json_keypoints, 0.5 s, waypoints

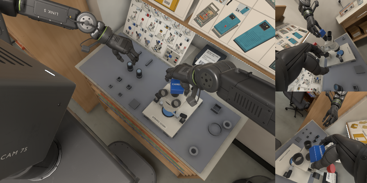R 434 -21 292, 5 -2 -100, 6 100 -2, 66, tips 13 0 105, 20 78 106, 6 78 106, -9 33 55, -18 33 50. L 402 190 271, 10 -24 -97, -37 89 -26, 40, tips 13 -12 104, 20 -66 105, 5 -65 105, -8 -34 55, -18 -33 50. Base. Camera 144 -141 883, 28 32 -91, 68 -73 -5
{"right": {"points": [427.4, -18.3, 411.5, 431.1, -63.4, 292.4, 436.4, 22.2, 291.0], "thumb": [13.1, 0.0, 104.7], "index": [20.4, 78.4, 105.7], "middle": [5.6, 78.3, 105.6], "ring": [-8.5, 33.4, 55.2], "little": [-18.2, 32.8, 50.3]}, "left": {"points": [389.7, 218.6, 386.6, 390.7, 217.3, 262.8, 412.9, 163.3, 278.3], "thumb": [13.2, -12.5, 104.0], "index": [20.4, -65.6, 105.3], "middle": [4.8, -65.5, 105.1], "ring": [-8.3, -33.8, 55.2], "little": [-17.8, -32.7, 50.0]}, "base": [0.0, 0.0, 0.000]}

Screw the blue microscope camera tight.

{"right": {"points": [428.1, -23.0, 413.1, 457.3, -57.6, 293.9, 409.1, 13.7, 292.5], "thumb": [13.1, 0.1, 104.7], "index": [20.4, 78.3, 105.7], "middle": [5.6, 78.5, 105.6], "ring": [-8.6, 33.5, 54.6], "little": [-18.0, 32.5, 50.5]}, "left": {"points": [390.3, 218.8, 386.2, 391.2, 217.8, 262.4, 413.6, 163.3, 278.1], "thumb": [13.0, -12.6, 104.0], "index": [21.2, -65.8, 105.3], "middle": [4.9, -65.5, 105.1], "little": [-17.5, -32.6, 50.1]}}
